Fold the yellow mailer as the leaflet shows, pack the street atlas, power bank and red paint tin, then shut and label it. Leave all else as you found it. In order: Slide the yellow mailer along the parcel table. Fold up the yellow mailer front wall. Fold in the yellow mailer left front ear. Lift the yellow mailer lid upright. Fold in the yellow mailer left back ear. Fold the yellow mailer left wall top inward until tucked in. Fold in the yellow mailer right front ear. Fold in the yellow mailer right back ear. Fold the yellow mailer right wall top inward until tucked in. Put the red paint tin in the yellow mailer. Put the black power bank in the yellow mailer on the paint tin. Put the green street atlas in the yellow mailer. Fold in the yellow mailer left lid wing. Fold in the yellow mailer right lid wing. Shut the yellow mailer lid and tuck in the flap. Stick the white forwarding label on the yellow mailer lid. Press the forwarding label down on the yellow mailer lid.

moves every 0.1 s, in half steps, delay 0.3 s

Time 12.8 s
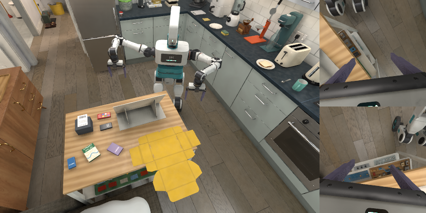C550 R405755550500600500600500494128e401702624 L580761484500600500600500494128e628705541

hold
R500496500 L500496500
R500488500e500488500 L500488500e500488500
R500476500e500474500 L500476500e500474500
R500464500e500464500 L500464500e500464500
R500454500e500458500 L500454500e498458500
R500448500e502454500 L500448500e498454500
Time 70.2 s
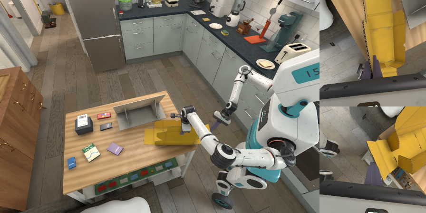C550 R608780417456585472416472547000e668691496 L546747390499600507497493600003e574668316

R425460513517470511500
R426472515518468508500e470444466
R430482513519468506500e474472473
R440490512517470502500e475500479
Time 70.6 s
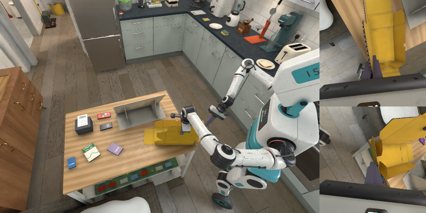C550 R594767420451583472413457523000e664675493 L546747390499600507497493600003e573668316

R463496507509480500500e485508490
hold
hold
hold
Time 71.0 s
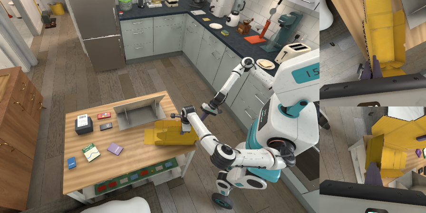C550 R580763422455585472412453498000e658668486 L546747390499600507497493600003e574668316

hold
hold
R499514514503486505540
R498524526507470510540
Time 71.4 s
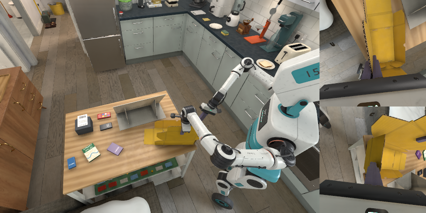C550 R580763422456585472412453496000e657668486 L546747390499600507497493600003e573668316

R501530531508466511540
R500528530507466512540
R500528530507464512540
R498528530508464511529
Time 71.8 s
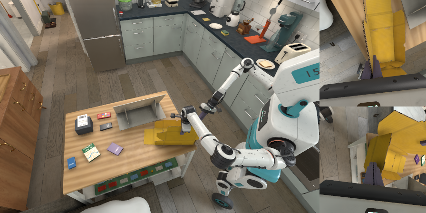C550 R580767426456584468417448479023e660672489 L546747390499600507497493600003e574668316

R496524527507470510500
R496522522507474508500
R484520518507474505500
R474520514509472504500
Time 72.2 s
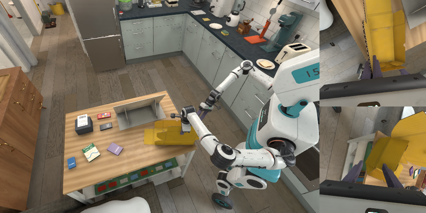C550 R581772432458582461430443456070e665681494 L546747390499600507497493600003e573668316

R467520511509470504500
R465520510508474502500
R462516505507484501500
R461508496506496499500
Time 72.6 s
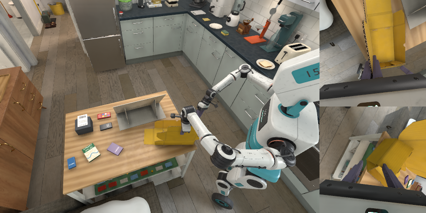C550 R578774435462582457443443442070e665687494 L546747390499600507497493600003e573668316

R471502484
R485500472504502498500
R491500457504500498500
R494502447504498495500
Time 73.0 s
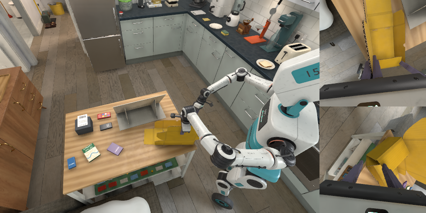C550 R571776436467584456449445434069e659693490 L546747390499600507497493600003e573668316

R496508454510498493500
R494510469513500491500e462472464
R496516480519500485500
R495522487525498479500
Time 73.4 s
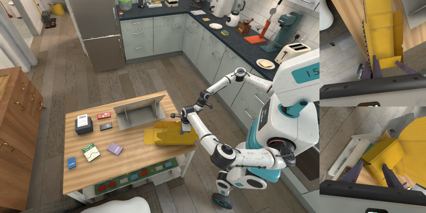C550 R570775429468586459448448432070e655691486 L546747390499600507497493600003e573668316

R495528491531498477500
R496532493530500475500
R497534495526506477500
R501536497523512476500
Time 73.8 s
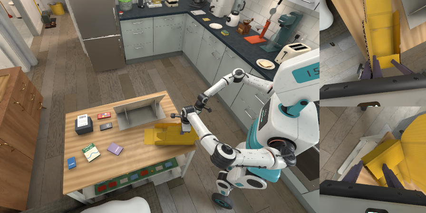C550 R569778426479594473443466425070e646685477 L546747390499600507497493600003e573668316

R503530496513520477500
R504524495503528480500
R508518493498534483500
R507514492497536486500
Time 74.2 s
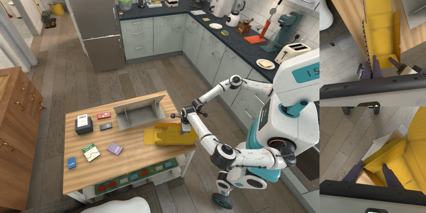C550 R569783425497600491434491425070e636687460 L546747390499600507497493600003e573668316

R505510488496534488500
R505510484493534490500
R504508482491536491500
R503506480490536494500
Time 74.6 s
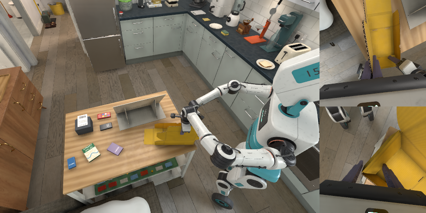C550 R571786424505599489416498445070e634692453 L546747390499600507497493600003e573668316

R503506476491536496500
R503506471491536496500
R504504470490536499500
R503504471490532499500
